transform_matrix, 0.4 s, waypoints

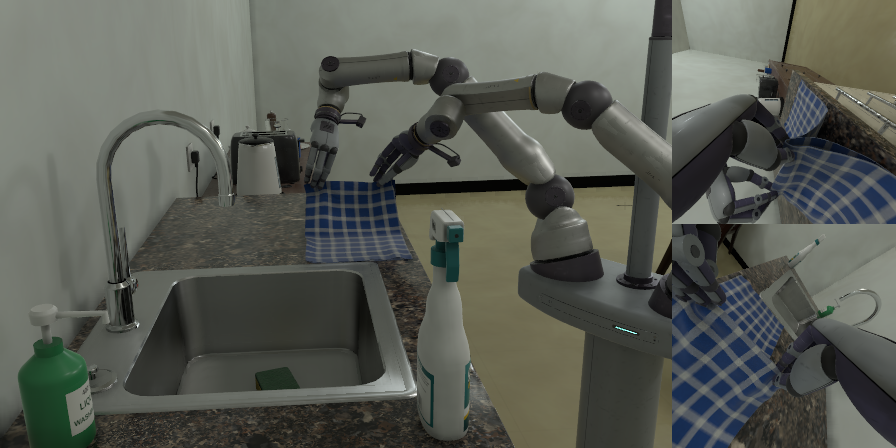R 450 -557 1028, 28 -12 -95, 54 84 5, 0, tips 17 41 137, 23 58 139, 6 56 140, -12 53 134. L 321 -472 1026, 48 -46 -74, 62 78 -9, 0, tips 15 -42 138, 23 -58 138, 5 -55 140, -12 -52 134. Camera 1336 766 1387, -55 -78 -28, -81 58 -3
right matrix: -0.795 0.539 0.280 0.450 0.527 0.841 -0.122 -0.557 -0.301 0.051 -0.952 1.028; gripper: 0.000; thumb: 0.017 0.041 0.137; index: 0.023 0.058 0.139; middle: 0.006 0.056 0.140; ring: -0.012 0.053 0.134
left matrix: -0.621 0.617 0.483 0.321 0.416 0.782 -0.464 -0.472 -0.664 -0.087 -0.742 1.026; gripper: 0.000; thumb: 0.015 -0.042 0.138; index: 0.023 -0.058 0.138; middle: 0.005 -0.055 0.140; ring: -0.012 -0.052 0.134

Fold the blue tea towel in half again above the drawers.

right matrix: -0.794 0.542 0.276 0.458 0.526 0.839 -0.136 -0.546 -0.305 0.037 -0.952 1.041; thumb: 0.018 0.060 0.130; index: 0.022 0.045 0.134; middle: 0.005 0.047 0.135
left matrix: -0.621 0.617 0.483 0.327 0.416 0.782 -0.464 -0.461 -0.664 -0.087 -0.742 1.039; thumb: 0.018 -0.063 0.130; index: 0.022 -0.046 0.134; middle: 0.005 -0.046 0.135
